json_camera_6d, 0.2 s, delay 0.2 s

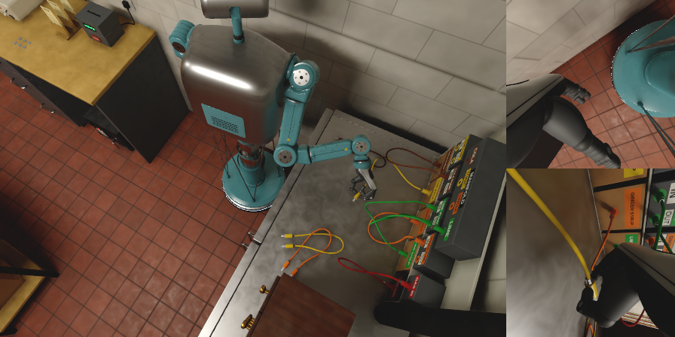R 414 114 1207, -37 75 55, 76 59 -29, 4, tips 18 33 106, 18 60 108, 6 44 63. L -187 -256 1879, -24 91 35, -16 32 -94, 96, tips 15 12 123, 21 -106 124, 4 -106 125. Base. Camera 2282, -5 -39 -92
{"right": {"position": [0.414, 0.114, 1.207], "rotation": [0.536, -0.309, 0.786, 0.758, 0.586, -0.287], "gripper": 0.004, "thumb": [0.018, 0.033, 0.106], "index": [0.018, 0.060, 0.108], "middle": [0.006, 0.044, 0.063]}, "left": {"position": [-0.187, -0.256, 1.879], "rotation": [0.958, 0.280, -0.064, -0.155, 0.317, -0.936], "gripper": 0.096, "thumb": [0.015, 0.012, 0.123], "index": [0.021, -0.106, 0.124], "middle": [0.004, -0.106, 0.125]}, "base": [0.000, 0.000, 0.000]}

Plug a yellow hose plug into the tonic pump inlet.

{"right": {"position": [0.431, 0.059, 1.164], "rotation": [0.368, -0.421, 0.829, 0.901, 0.381, -0.206], "gripper": 0.000, "thumb": [0.018, 0.040, 0.103], "index": [0.020, 0.052, 0.104], "middle": [0.006, 0.045, 0.062]}, "left": {"position": [-0.187, -0.256, 1.879], "rotation": [0.958, 0.280, -0.064, -0.155, 0.317, -0.936], "gripper": 0.096, "thumb": [0.015, 0.012, 0.123], "index": [0.021, -0.106, 0.124], "middle": [0.004, -0.106, 0.125]}, "base": [0.000, 0.000, 0.000]}
